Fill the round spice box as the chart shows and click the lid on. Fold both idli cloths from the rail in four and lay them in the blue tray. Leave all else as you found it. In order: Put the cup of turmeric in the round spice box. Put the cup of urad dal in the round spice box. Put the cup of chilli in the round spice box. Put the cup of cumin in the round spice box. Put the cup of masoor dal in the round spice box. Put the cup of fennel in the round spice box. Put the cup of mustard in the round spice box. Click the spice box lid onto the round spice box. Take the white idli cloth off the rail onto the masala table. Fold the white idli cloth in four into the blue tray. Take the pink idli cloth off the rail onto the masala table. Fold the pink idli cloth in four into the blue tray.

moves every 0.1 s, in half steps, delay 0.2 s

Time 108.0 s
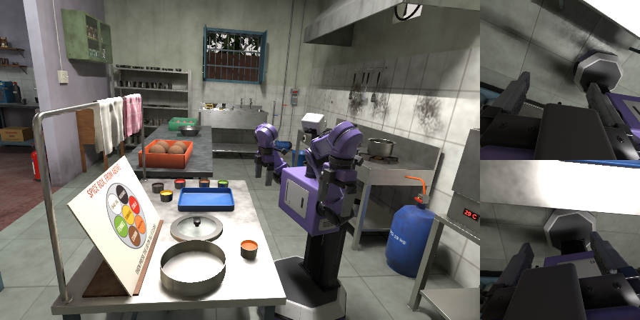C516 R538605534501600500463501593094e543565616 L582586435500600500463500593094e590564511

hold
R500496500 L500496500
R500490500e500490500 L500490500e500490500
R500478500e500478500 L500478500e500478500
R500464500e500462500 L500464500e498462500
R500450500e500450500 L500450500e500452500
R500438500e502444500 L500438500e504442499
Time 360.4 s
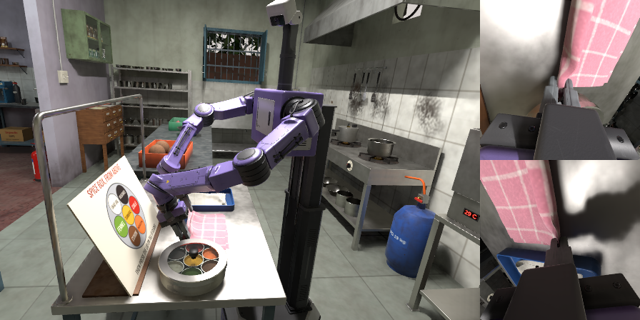C516 R459635508541591504409541490002e464538571 L464635457541591504590458509012e517555430

R481512497 L481512497
R487508498 L487508498500500500500
L494504499
hold
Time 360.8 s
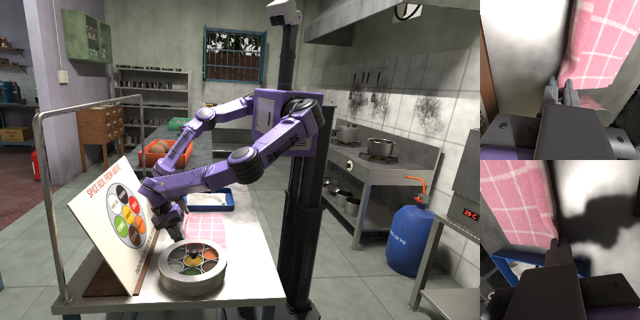C516 R455637508542591504410543490002e466542567 L460637456542591505590458509012e513556435

hold
hold
R504498501500500500518 L504498501500500498512
R507496503 L506496501
R509494502500502500500 L508494500
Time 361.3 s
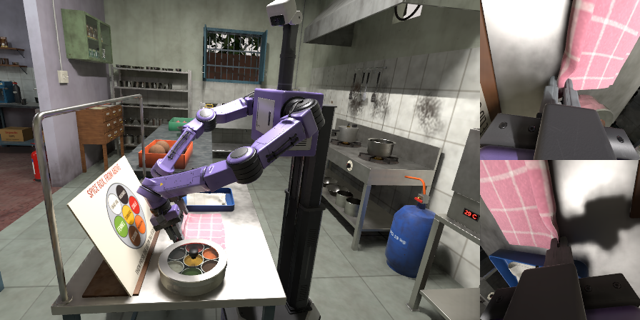C516 R454638508542591504410542490002e467543566 L460638456542591505590458509012e512556437

R507494503 L506492501498500502500
R502494500498502502500 L500494500499500504500
R492496500499500506500 L492494500499500506500
R481496497500500508500 L481496497500500508500e500504502
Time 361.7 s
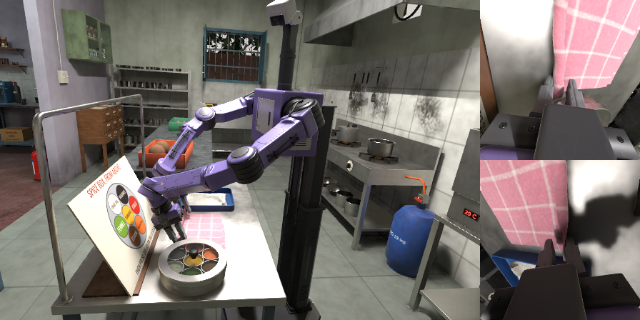C516 R455637508542591504410542491020e466542568 L461637456543590504590457509024e513556436

R471498499500500510500 L471498497500500510500
R467498498498500511500 L467498498498500511500
R467496498498500513500 L469498498498500513500
R475494497498500513500 L475494499498500513500
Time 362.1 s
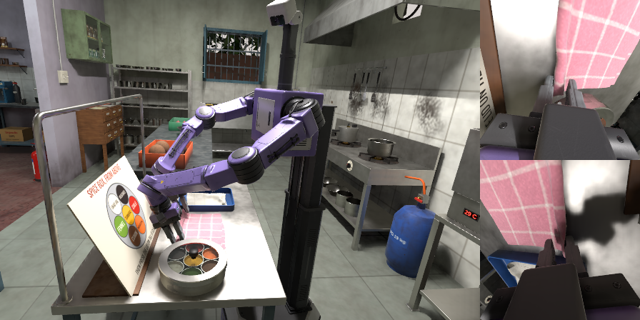C516 R453637508539592504408539491020e466541568 L458637456539592504592461509024e513556435

R485490499498500513500 L485490499498500513500
R494486499498500513500e489480514 L492486500498500513500
R496482499498500513500 L496480501498500513500
R496476501499500515500 L498476500499500515500
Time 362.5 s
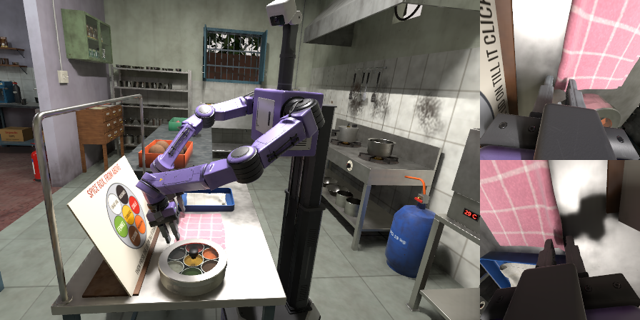C516 R449636507533594503406533491020e465539568 L454636456533594503594467510024e513555435

R498472500498500513500 L498472500499500515500
R498470500498500513500 L498470500500500512500
R498470500500500510500 L498470498500500510500
R498474500500500508500 L498474500500500508500e513494481
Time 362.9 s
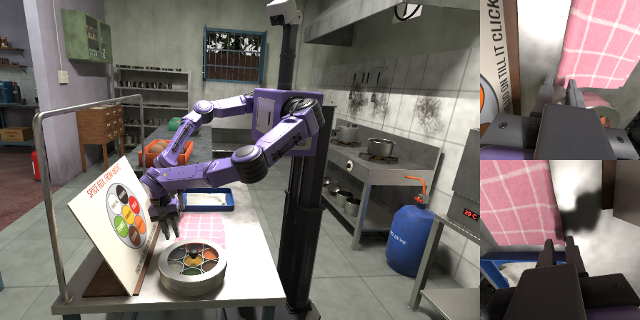C516 R448632507525597502404525490020e463534570 L454632456525597502596475510024e515553431

R498478500499500506500 L498478498499500506500e511498486
hold
R498492500500500502500
hold
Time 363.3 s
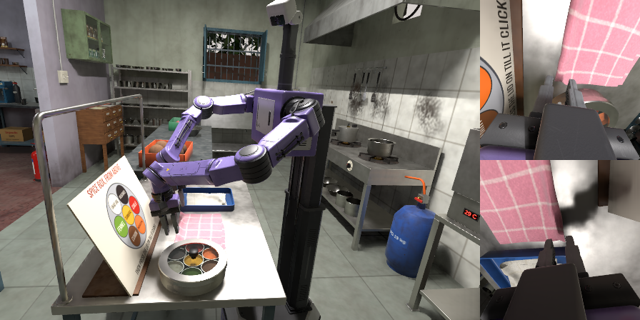C516 R448628507520598501403521490020e462529572 L453628456521598502597479510024e518552427

hold
R502496500500496502500 L509496502500496502500
R502494500498492502500 L517494505501492504500
R502490498497484505500 L530490507501486506500
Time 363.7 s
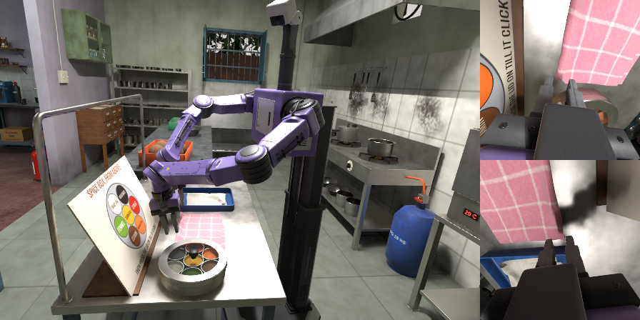C516 R448627507520598502402520490020e462528572 L453628455520598502597480510024e518552427

R501486496497480505500 L538488507501480506500
R501484494495474507500 L547484509502474508500
R502482491495470507500 L555482512502470508503
R504482489494466509500 L562482515500464510500e561488456
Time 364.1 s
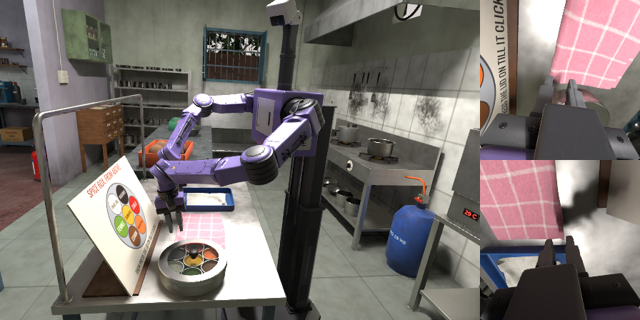C516 R448626507518598502403518482020e462527573 L457626457517598503597483517024e522551423

R504482487494462509505 L565482518500460512500e565490457
R505486485494460509500 L565486520500458512500
R505492483494458509508 L563490522500458512505
R506496480493456507500e501504496 L560496525500456508500
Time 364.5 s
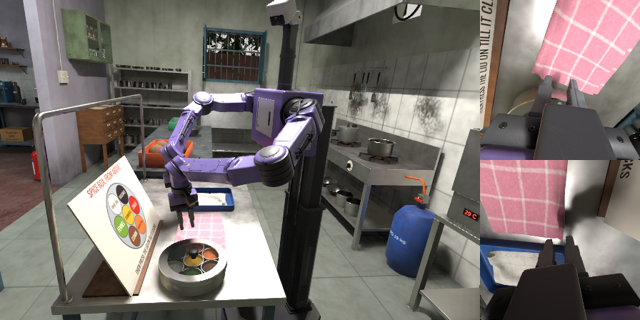C516 R448624505513599501407513467020e461524573 L465624458511599506594488533027e531549416

R508498476493456507504e502510498 L556500526499456506500
R509500474495456505500 L552502529499456504500
R509502472495456505503 L551502533497456505505
R508502470494454503500 L550502535497456505500
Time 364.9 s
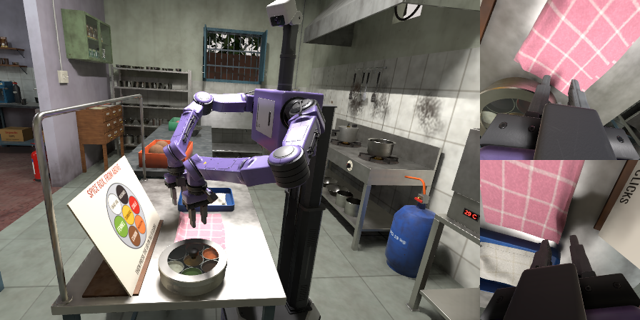C516 R449622502509600500416507446032e462524572 L475623462504600507584493554032e539547411

R510504468494454503503 L548502536497454505503
R510504466494454503500 L542502537497454505500
R512504465494456503503 L536504538496454503503e509510502
R512504465494456503500 L529506535496456503500
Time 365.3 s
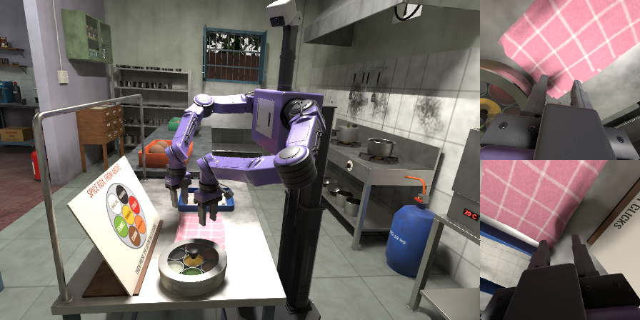C516 R451623497506600499434504425038e463527570 L483623468499600505566497575040e543547410

R512506467496456503504e512520477 L525506536498456502503
R514508469498454502500e512526479 L521508535498456502500
R516508468498454502503e514524475 L517508535498454500500
R514512469498456502500e515524473 L515512534500456500500
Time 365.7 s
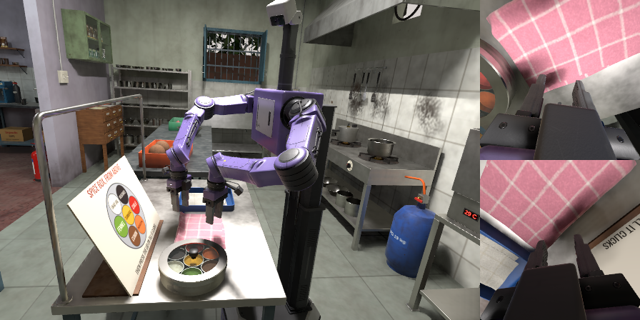C516 R453624492505600498454501411045e464529566 L488624474496600503546499589046e544548410

R514514469498458502500 L514514532500456498500
R515516471500460502500 L512516530500460500500
R515518473500462502500 L509518527500462498503
R514520477500464500500 L505518524500464500500
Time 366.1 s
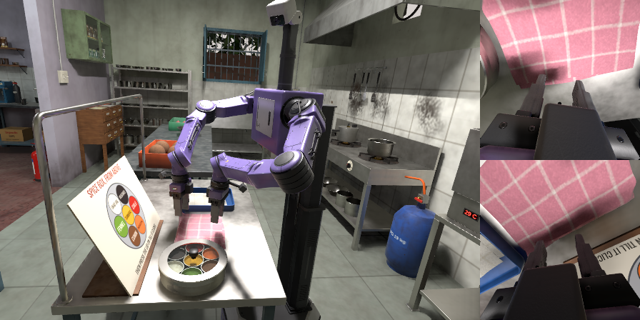C516 R455626487505600499477500403048e467533562 L491626479496600501523500597046e542551412

R513522481500468500500 L504522520500468500500e492522514
R509524484500472500500 L501526516500472500500
R508530488500476502500 L501530514500476500500
R504538489500482502500 L498538511500482500500
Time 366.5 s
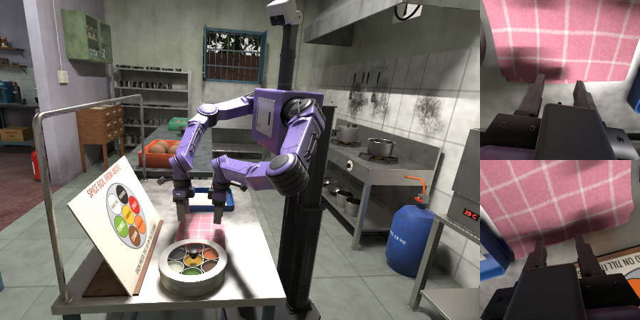C516 R457629483505600500496500400048e470536557 L491629482496600500504500600049e539554414

R504544491500486500500 L498544511500486500500
R503544493500488500500 L497546507500488500500
R505540495498490500500 L497540505
R504528497 L496528503500494500500
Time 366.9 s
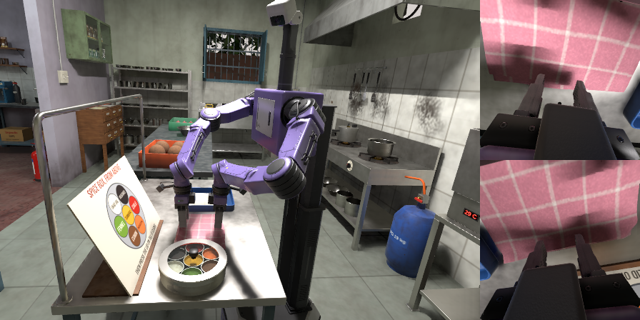C516 R458634482504600501506501400048e473541554 L491634484496600500494500600049e538557417

hold
R500506500
hold
hold
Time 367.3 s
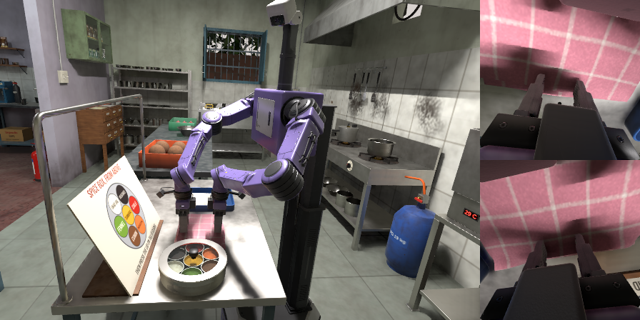C516 R459639481504600500510500401048e476544552 L491639484496600499490500600049e538559418

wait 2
R500502502 L500502500
R500504502 L500504500
R500508500 L500508500
R500508500 L500508500
R500508500 L500508500
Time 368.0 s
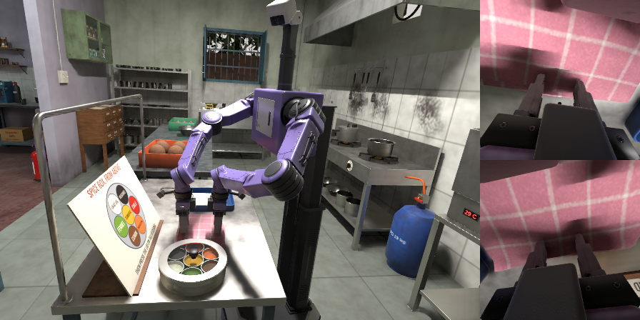C516 R459639481504600500510500401048e476545553 L491639484496600499490500599049e538559418

R500506500 L500506500
R500506500 L500506500
R500504500500500500496 L500506500500500500495
hold
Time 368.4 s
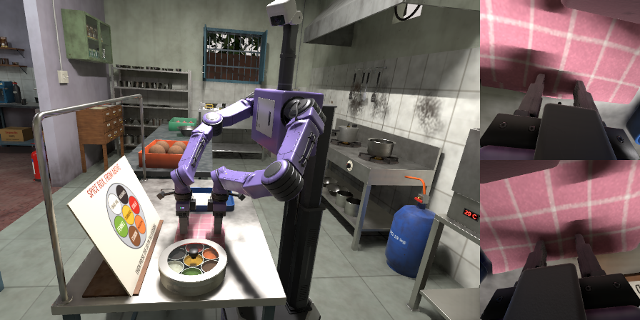C516 R459641481504600500510500401048e476545552 L491641484496600499490500599049e537560419

R500504500 L500506500
hold
hold
R500506500 L500504500
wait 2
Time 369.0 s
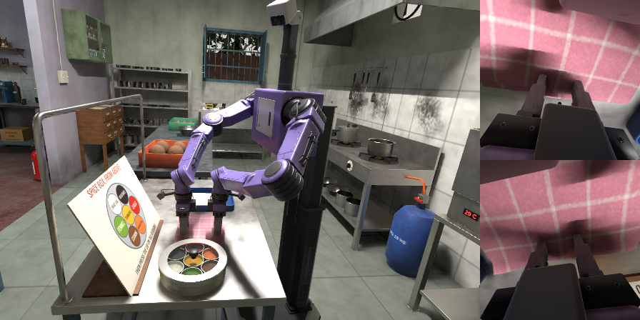C516 R459641481504600500510500401044e477546552 L491641485496600500490500599044e537560419

R500504500
hold
L500506500
hold
R500506500
L500504500
hold
R500504500
hold
L500506500
R500506500
hold
L500504500
R500504500
hold
R500506500 L500506500
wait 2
R500504500
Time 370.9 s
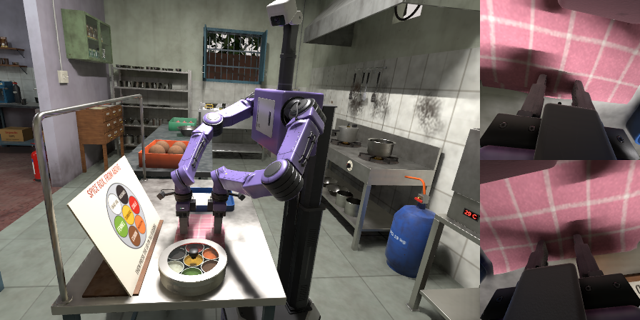C516 R459641481503600500510500401044e477546552 L491641485496600499490500599044e537560419

L500504500
R500506500
hold
L500506500
R500504500
hold
hold
R500506500
L500504500
hold
hold
R500504500 L500506500
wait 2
R500506500
hold
L500504500
hold
R500504500 L500506498
hold
R500506500
hold
L500504500
